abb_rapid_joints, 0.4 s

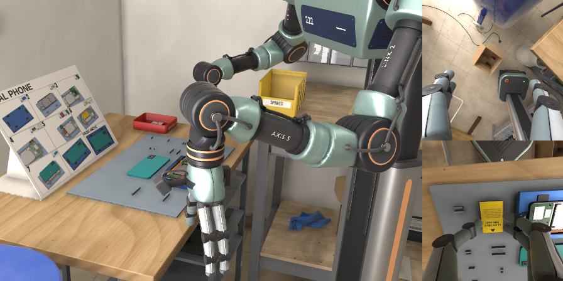R joints -27 37 113 34 -81 -37, 288 -370 46, 1 2 -100, 63 78 2, 34, tips 0 -26 145, 12 25 147, -12 25 146. L joints 24 15 88 15 -112 90, 526 329 177, 0 0 -100, 0 -100 0, 126, tips 0 75 145, 12 -74 147, -12 -74 147. Torso joints 863. Base. Camera 748 968 629, -31 -87 -37, -94 33 3
T_ROB_R: MoveAbsJ [-27.2,37.1,113.0,33.5,-80.9,-37.5], vmax, fine, tool0;
T_ROB_R: g_MoveTo 34.4;
T_ROB_R: Set_thumb [0.0,-26.3,145.3];
T_ROB_R: Set_index [11.5,25.2,146.6];
T_ROB_R: Set_middle [-11.5,25.1,146.4];
T_ROB_L: MoveAbsJ [23.6,14.8,88.4,14.7,-112.1,89.6], vmax, fine, tool0;
T_ROB_L: g_MoveTo 126.1;
T_ROB_L: Set_thumb [0.0,75.2,145.4];
T_ROB_L: Set_index [11.5,-74.1,146.5];
T_ROB_L: Set_middle [-11.5,-74.1,146.5];
Set_torso [862.7];
Set_base [0.0,0.0,0.0];

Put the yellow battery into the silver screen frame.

T_ROB_R: MoveAbsJ [-26.3,34.6,110.3,31.8,-80.0,-39.3], vmax, fine, tool0;
T_ROB_R: g_MoveTo 34.3;
T_ROB_R: Set_thumb [0.0,-26.7,145.4];
T_ROB_R: Set_index [11.5,25.5,146.7];
T_ROB_R: Set_middle [-11.5,25.5,146.4];
Set_base [-0.1,0.1,0.0];
